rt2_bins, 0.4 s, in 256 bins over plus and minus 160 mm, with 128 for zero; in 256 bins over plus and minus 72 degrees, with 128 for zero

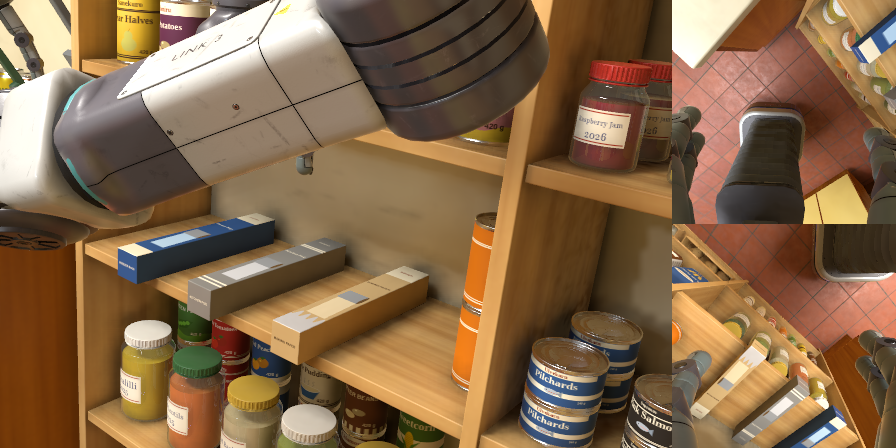R 270 -414 1096, -1 -1 -100, -4 100 -1, 120, tips 0 -69 146, 12 68 147, -12 68 147. L 562 -62 1122, 0 0 -100, 0 -100 0, 126, tips 0 75 145, 12 -74 147, -12 -74 147. Camera -490 -423 1279, 94 -12 -31, -10 -99 9

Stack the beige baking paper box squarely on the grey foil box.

0 156 107 96 110 140 166 70 128 133 128 128 118 128 128 118 128 128 128 128 128 128 128 0 128 128 128 128 128 128 128 128 128
